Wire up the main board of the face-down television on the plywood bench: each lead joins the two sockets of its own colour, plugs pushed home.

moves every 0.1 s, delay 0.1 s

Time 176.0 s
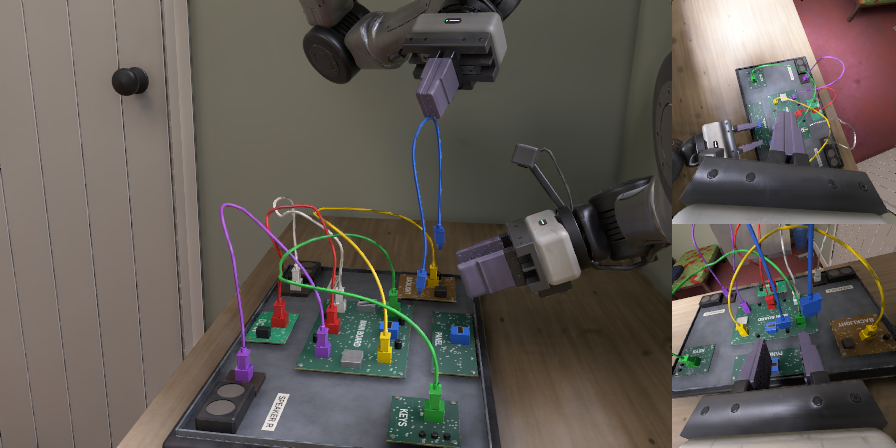C516 R539561418409539515516500599036e562509338 L527515420460568438416500554000e506500519

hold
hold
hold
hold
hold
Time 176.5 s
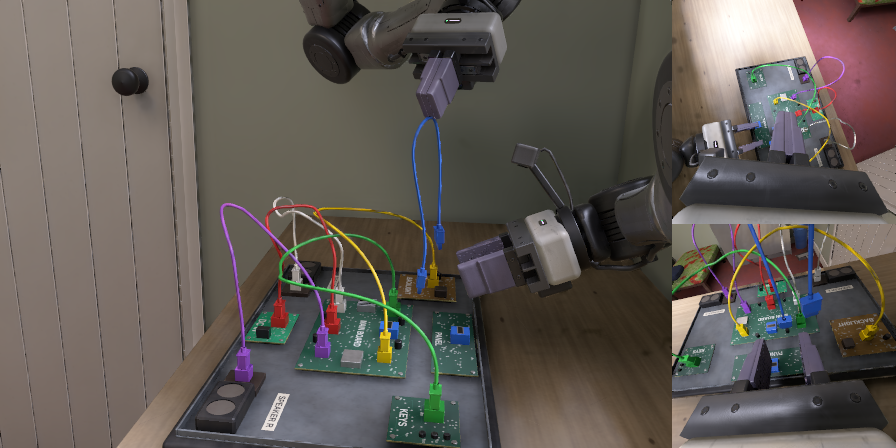C516 R539561418409539515516500599036e562509338 L527515420460568438416500554000e506500519

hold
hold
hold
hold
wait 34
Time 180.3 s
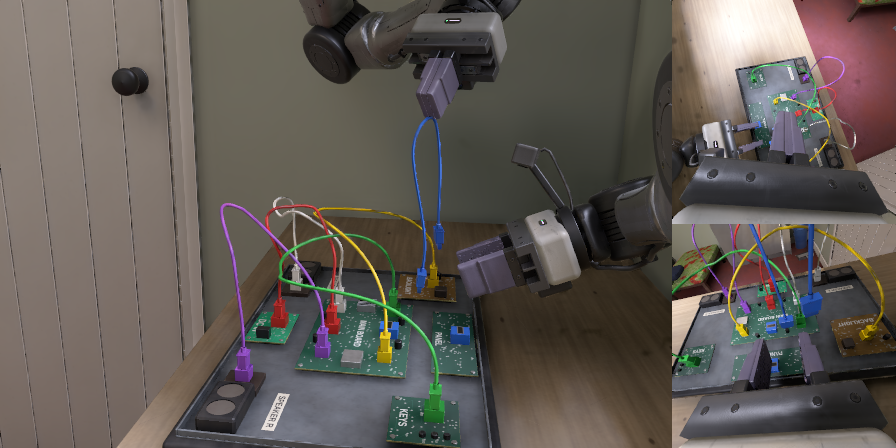C516 R539561418409539515516500599036e562509338 L527515420460568438416500554000e506500519

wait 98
R497499500500500500496
R494499500500499501500
R489497501501498502500
R486496502501498502500
R484496502501498502500
